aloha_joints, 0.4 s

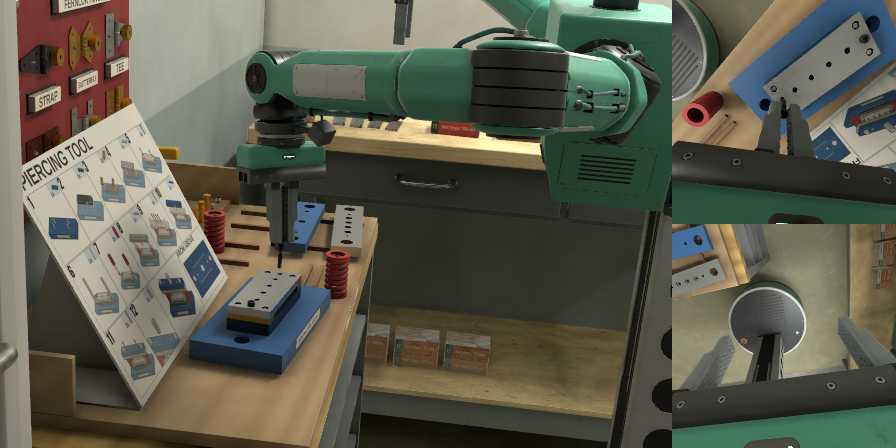R joints 119 51 -86 124 -60 101 -104, 409 -202 341, 0 1 -100, 0 -100 -1, 110. L joints 117 70 -120 112 -86 90 -14, 497 430 139, -8 11 -99, 80 60 0, 8. Torso joints 615. Base. Camera 254 1670 566, 13 -94 -31, -99 -16 6
[2.037, 1.220, -2.099, 1.947, -1.497, 1.569, -0.247, 0.07, 2.080, 0.895, -1.498, 2.156, -1.040, 1.766, -1.814, 1.00, 0.615, 0.000, 0.000, 0.000]

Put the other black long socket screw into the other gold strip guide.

[2.028, 1.215, -2.098, 1.941, -1.490, 1.564, -0.249, 0.00, 2.080, 0.895, -1.498, 2.156, -1.040, 1.766, -1.814, 1.00, 0.615, 0.000, 0.000, 0.000]
